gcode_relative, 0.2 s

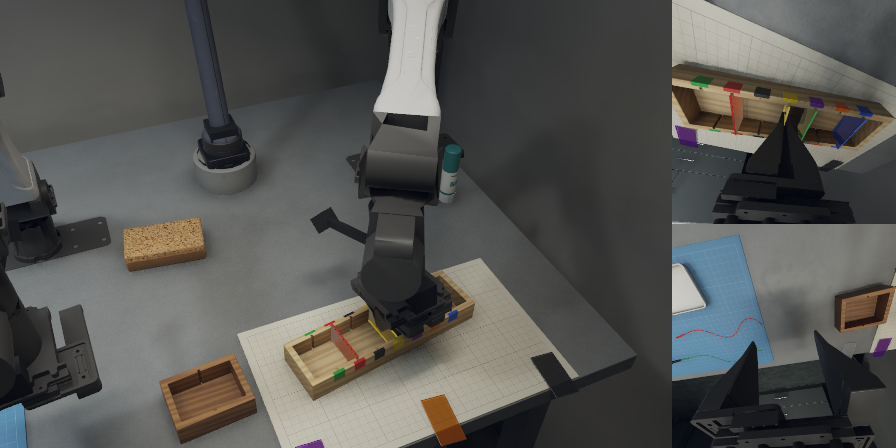R 397 -293 114, -1 5 -100, -5 100 5, 75. L 403 85 29, 15 4 -99, -16 99 1, 1. Camera 871 -176 656, -69 30 -66, 39 92 0

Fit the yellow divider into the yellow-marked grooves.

T2 G91 G1 X0.0 Y0.0 Z0.0 A0.0 B0.0 C0.0 S20.0
